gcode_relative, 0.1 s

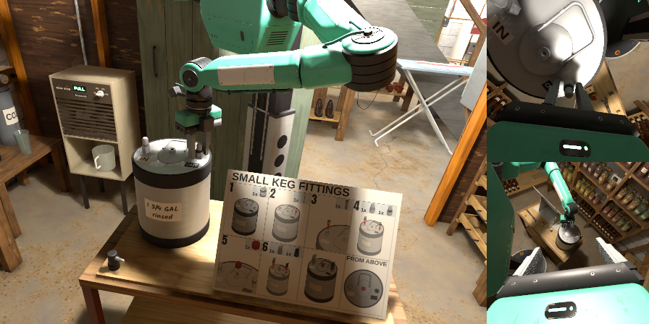R 320 -80 749, 24 71 -66, 93 3 37, 110. L 444 264 277, -1 -1 -100, -100 1 1, 32. Base. Camera 882 891 687, -61 -62 -49, -75 66 8

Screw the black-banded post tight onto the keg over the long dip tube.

T2 G91 G1 X0.1 Y-0.1 Z-0.3 A0.1 B0.2 C12.0 S32.2
